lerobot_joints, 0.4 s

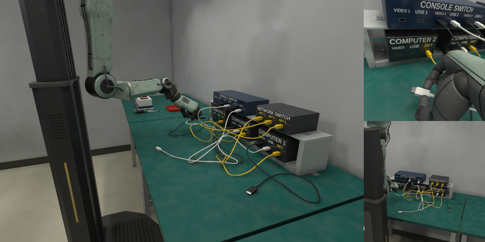R joints -30 -12 103 -30 -59 85, 495 155 863, 24 32 -91, 78 -62 -1, 3, tips 21 40 128, 25 70 131, 8 54 75, -14 52 67. Torso joints 794. Base. Camera 97 -923 1211, 28 91 -30, 95 -30 -2
{"j1.pos": -29.6, "j2.pos": -12.5, "j3.pos": 102.6, "j4.pos": -30.2, "j5.pos": -58.8, "j6.pos": 85.0, "grip.pos": 2, "thumb_x.pos": 21.5, "thumb_y.pos": 40.1, "thumb_z.pos": 128.3, "index_x.pos": 24.6, "index_y.pos": 69.9, "index_z.pos": 130.6, "middle_x.pos": 7.8, "middle_y.pos": 53.9, "middle_z.pos": 75.2, "ring_x.pos": -13.5, "ring_y.pos": 51.6, "ring_z.pos": 67.2, "t1.pos": 793.9, "forward.pos": 0.0, "left.pos": 0.0, "turn_left.pos": 0.0}

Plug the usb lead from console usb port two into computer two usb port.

{"j1.pos": -31.2, "j2.pos": -10.2, "j3.pos": 100.3, "j4.pos": -33.9, "j5.pos": -62.8, "j6.pos": 92.5, "grip.pos": 0, "thumb_x.pos": 22.7, "thumb_y.pos": 45.8, "thumb_z.pos": 125.9, "index_x.pos": 25.3, "index_y.pos": 63.8, "index_z.pos": 127.4, "middle_x.pos": 7.8, "middle_y.pos": 53.9, "middle_z.pos": 75.3, "ring_x.pos": -13.5, "ring_y.pos": 51.6, "ring_z.pos": 67.3, "t1.pos": 793.9, "forward.pos": -0.2, "left.pos": 0.0, "turn_left.pos": 0.0}
